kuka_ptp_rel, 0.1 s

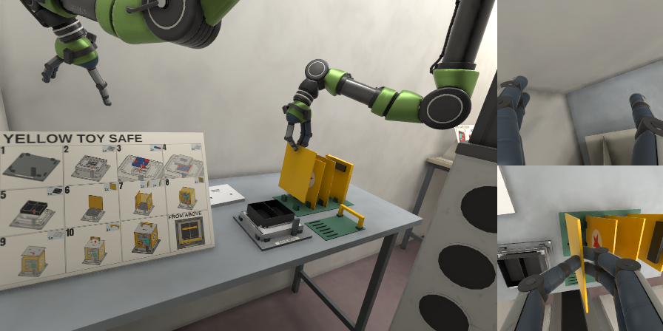R joints -18 -9 115 27 -91 118, 391 -93 214, 0 -17 -99, -12 -98 17, 0, tips 0 -6 144, 12 7 146, -12 7 146. L joints 31 40 63 34 -110 20, 702 479 339, 59 -2 -80, -50 -80 -35, 126, tips 0 75 145, 12 -74 147, -12 -74 147. Torso joints 830. Base. Camera -138 570 410, 72 -62 -32, -62 -78 11

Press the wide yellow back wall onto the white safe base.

R: PTP_REL {A1 -1.55, A2 -0.33, A3 1.08, A4 0.20, A5 -2.85, A6 -8.43}
